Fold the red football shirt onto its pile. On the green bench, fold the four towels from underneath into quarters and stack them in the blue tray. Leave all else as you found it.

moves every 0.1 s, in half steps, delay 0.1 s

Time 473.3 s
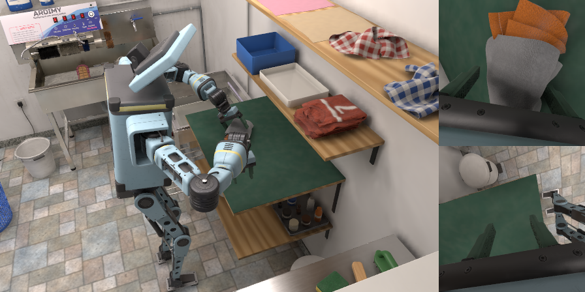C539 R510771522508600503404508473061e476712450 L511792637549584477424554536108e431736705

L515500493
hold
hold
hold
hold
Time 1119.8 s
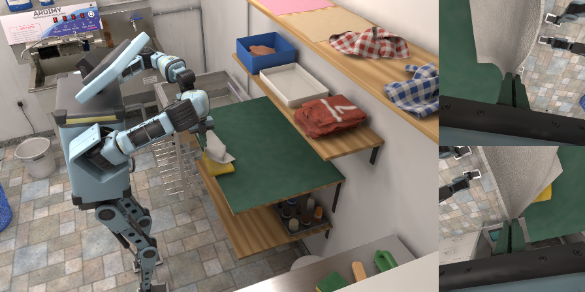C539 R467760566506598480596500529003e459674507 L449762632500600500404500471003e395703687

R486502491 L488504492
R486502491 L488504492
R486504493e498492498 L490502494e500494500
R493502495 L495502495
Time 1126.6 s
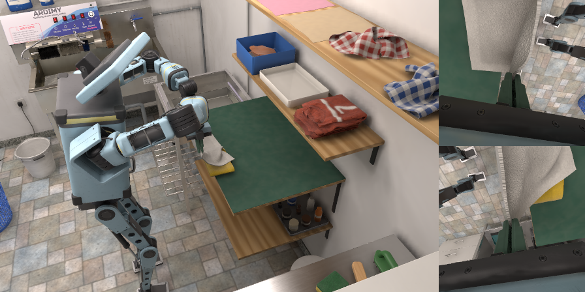C539 R463764561503599484596502529003e460676501 L449773628498600499404498471003e399708684

R481488490499500496500 L496488493
R484494493 L497496495
R487498495 L498500498
R487498495 L498500498
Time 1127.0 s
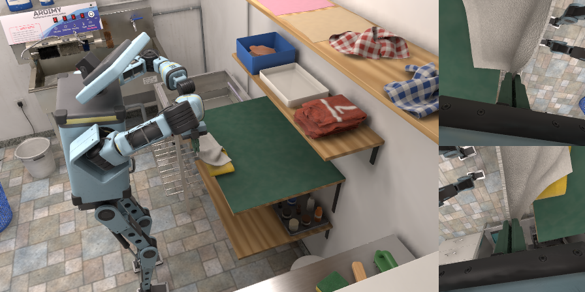C539 R459761559505598483596500530003e458672500 L448771626500600500404499471003e399706684

R485498495 L498498498502500498500
R487498495 L497498497
R491500496
hold
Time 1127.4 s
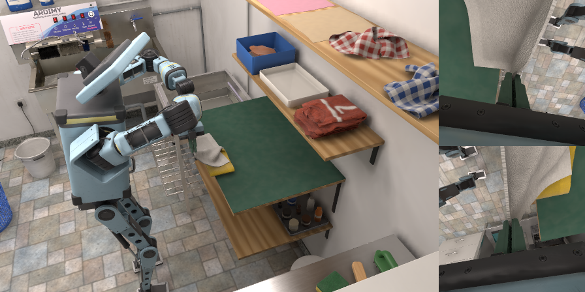C539 R456761558505599483596500529003e457671499 L448770626500600500404500471003e399706684

R500500500
hold
hold
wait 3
R508508506 L499504504500500502500
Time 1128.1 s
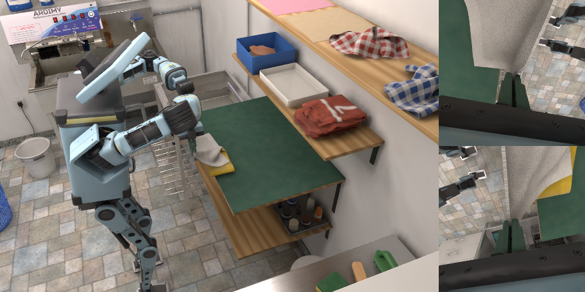C539 R456761558505598483596500529003e457671499 L448771626500600500404500471003e399706684

R513514511500500502500 L498510509498500502500
R515518513501500504500 L498512511498500502500
R515516513503500503500 L500512510498500502500
R515516513503500503500 L500510508498500502500
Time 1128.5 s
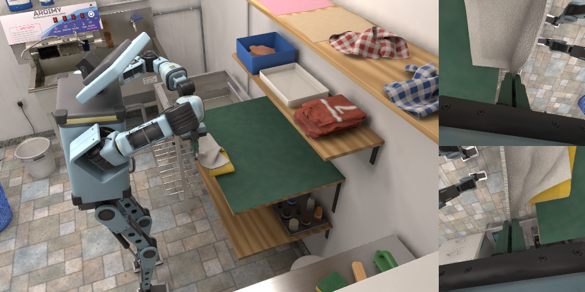C539 R459764561503599484596502529003e459673501 L447772627498600499404498471003e398707685

R515516513501500504500 L498510509498500502500
R516516515501500504500 L498512511500500502500
R516516515 L498512511501500504500
R517518513501500504500 L502514510499500504500
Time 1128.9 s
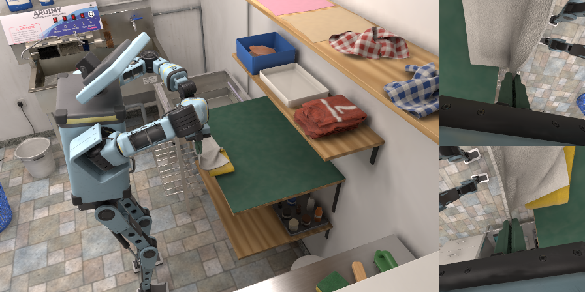C539 R462767563500599485595505529003e460677503 L447775630496600499404496471003e397709686

R521518512501500506500 L504516507497500505500
R521518512502500508500 L506518507499500504500
R521518512501500506500 L508516508499500504500
R519520512499500506500 L506516509499500506500
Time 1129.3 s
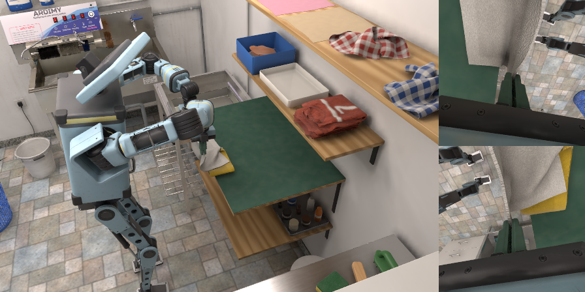C539 R466771566495599486595509529003e462682505 L448778631492600498405492471003e398711685

R520518514499500506500 L504516509499500506500e505502495
R522518514502500508500 L506516509499500504500e505502495
R521518512502500508500 L508516506497500505500e505506495
R519518510500500508500 L508518506497500507500
